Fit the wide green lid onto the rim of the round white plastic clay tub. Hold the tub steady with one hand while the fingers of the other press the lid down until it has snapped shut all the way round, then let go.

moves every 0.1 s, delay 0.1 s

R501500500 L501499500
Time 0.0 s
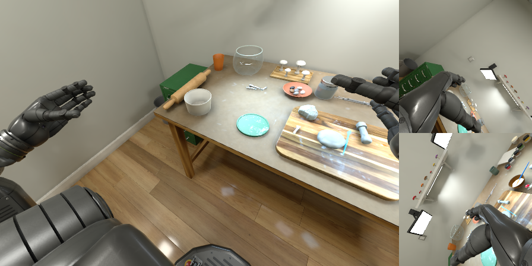C548 R566540310468498595593519532096t515488623i521606624m504606625r487607622l472604602e593604237 L427548324595490531531501405096t515512623i521394624m504394625r487393622l472396602e410622251 E536540

Lm500502500
Li498500500m500519499r500511501l500502501
Li496500500m500544485r500542494l502524507
Li495500500m502554462r502563467l506554496
Lm502539457r503549448l507560468
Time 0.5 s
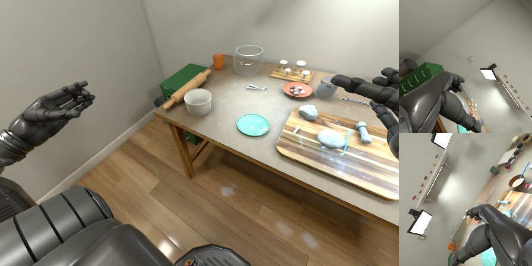C548 R566540310468498595593519532096t515488623i521606624m504606625r487607622l472604602e593604237 L427548324595490531531501405085t515512623i518395624m504430616r487425619l473413608e410622251 E536540

R501499499 Li498500500m502516471r502521458l505536455
Ll501510466
Lm500501494l500499485
L501499499m500500495r500500498
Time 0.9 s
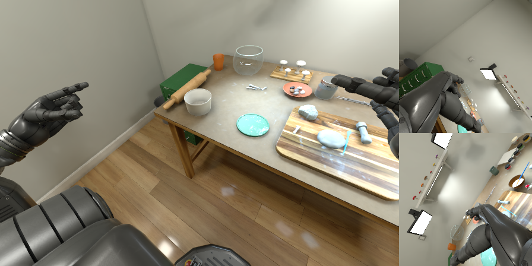C548 R566540310468498595593519532096t515488623i521606624m504606625r487607622l472604602e593604237 L427548324595490531531501405072t515512623i515395624m506457579r490461570l479462564e410622251 E536540

Rm500498500 Lr500500498l500499497
Ri498500500m500481499r500489501l500498501 Lr500500498
Ri496500500m500456485r500458494l502476507 Lr500500498
Ri495500500m502446462r502437467l506446496
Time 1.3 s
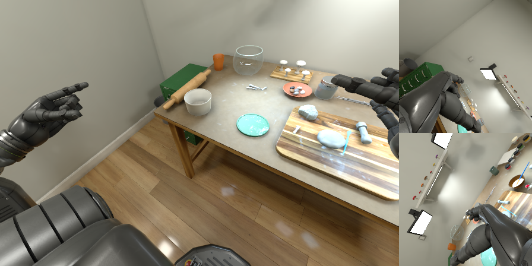C548 R566540310468498595593519532096t515488623i520606624m504592625r487598623l472602604e593604237 L427548324595490531531501405072t515512623i515394624m506456574r490461568l478461560e410622251 E536540

Rm502461457r503451448l507440468 Lr500499499l501500500
Ri498500500m502484471l505464455 Lr500499499
Rl501490466
Rm500499494l500501485
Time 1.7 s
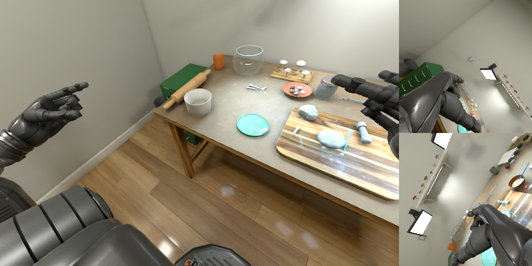C548 R566540310468498595593519532072t515488623i516605624m506544580r490539572l479537569e593604237 L427548324595490531531501405072t515512623i515394624m506456574r490460567l479461559e410622251 E536540

Rm500500495r500500498l500501496
R502503500r500501496l500501497e490509504 L501502500
R502510501r500501496e473525511 L502508501e497505493
R502519502499500501500r500500498e461539519 L502516502499500501500e495510489
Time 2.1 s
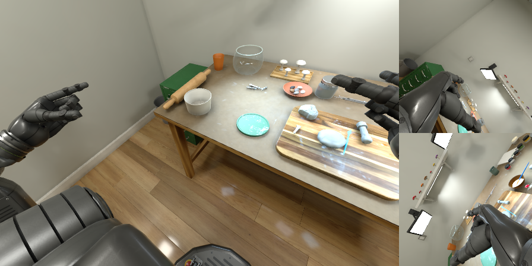C548 R566540310468498595593519532072t515488623i515606624m506544574r490540568l478539560e591605238 L427548323595490531531502405072t515512623i515394624m506456574r490460566l479461559e410621251 E536540

R502525502r500500499e458543520 L502523502e497515488
R502529502e457544516 L502527501e503520489
R502526501e465538516 L502525500e503520492
R502524500e472531517 L502521500e501519496
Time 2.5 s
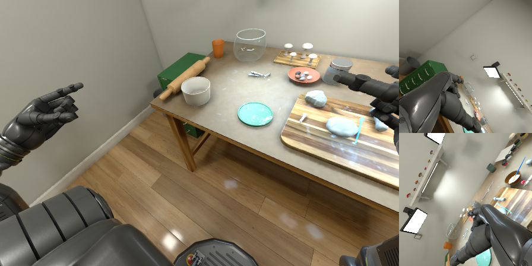C551 R562541305467499594592520533072t515488623i515606624m506544574r490540566l478539559e571611239 L424548318594491532532501405072t515512623i515394624m506456574r490460566l479461559e406617240 E536540

R504526502499500501500e483529515 L501519500e500519498
R506535507497500502500e491532508 L501520499e501519497
R508540510497500503500e498533503 L501519499e501518497
R509545511496500504500e499537500 L501520499e502519497
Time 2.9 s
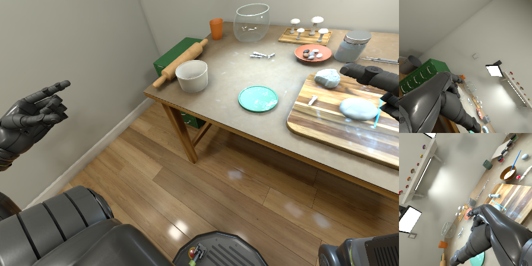C553 R559542301466501594592523533072t515488623i515606624m506544574r490540566l478539559e558612238 L419544311594491533533501406072t515512623i515394624m506456574r490460566l479461559e402612231 E536540

R508544510496500503500e500534502 L500518498e501519498
R506535508496500502500e502529510 L499514497e498517499
R503519504e503517513 L499506497501500499500e497510499
Re502505508 L499499498e498503498
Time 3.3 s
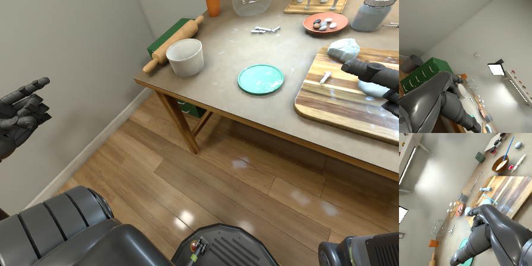C556 R556545299465505594590528532072t515488623i515606624m506544574r490540566l478539559e554613232 L413537302594491534534501406072t515512623i515394624m506456574r490460566l479461559e397606221 E536540

hold
hold
R501502499 L501501499
hold
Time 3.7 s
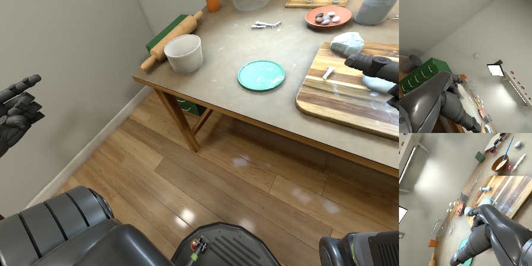C556 R555544298465504594590528532072t515488623i515606624m506544574r490540566l478539559e554613234 L412536301594490534534501406072t515512623i515394624m506456574r490460566l479461559e396605220 E536540

E498490
E492465
E486436
E482419
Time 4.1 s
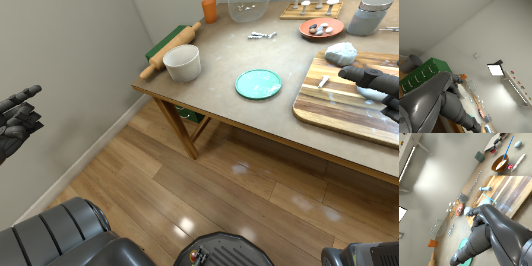C553 R554545298463505593590528534072t515488623i515606624m506544574r490540566l478539559e553614234 L410537299593490535536501407072t515512623i515394624m506456574r490460566l479461559e396607217 E535536

E484425
E489450
hold
hold
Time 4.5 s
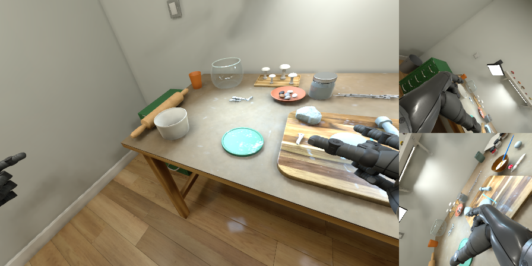C538 R548551298458505591588528539072t515488623i515606624m506544574r490540566l478539559e552620233 L405543289591490541541501409072t515512623i515394624m506456574r490460566l479461559e396612207 E531519

hold
hold
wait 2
R500500503500497498500t500503501i500497501e514499499 L505499507500502504500t500497501i500503501
R499501508499493494500t500505501i500496501e530496498 L510499515501504508500t500495501i500504501
